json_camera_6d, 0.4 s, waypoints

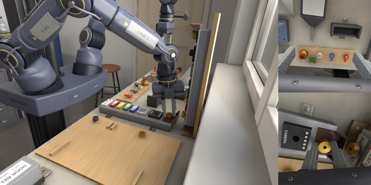R 115 78 675, 11 93 34, 99 -8 -10, 23. L 122 -214 862, -3 92 40, -43 35 -83, 110. Base. Camera 1149, 3 -92 -40
{"right": {"position": [0.115, 0.078, 0.675], "rotation": [0.070, -0.349, 0.935, 0.991, -0.080, -0.104], "gripper": 0.023}, "left": {"position": [0.122, -0.214, 0.862], "rotation": [0.904, 0.194, -0.381, -0.427, 0.352, -0.833], "gripper": 0.110}, "base": [0.000, 0.000, 0.000]}

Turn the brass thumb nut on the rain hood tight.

{"right": {"position": [0.115, 0.077, 0.676], "rotation": [0.844, -0.273, 0.461, 0.523, 0.232, -0.820], "gripper": 0.013}, "left": {"position": [0.122, -0.214, 0.862], "rotation": [0.904, 0.194, -0.381, -0.427, 0.351, -0.833], "gripper": 0.110}, "base": [0.000, 0.000, 0.000]}
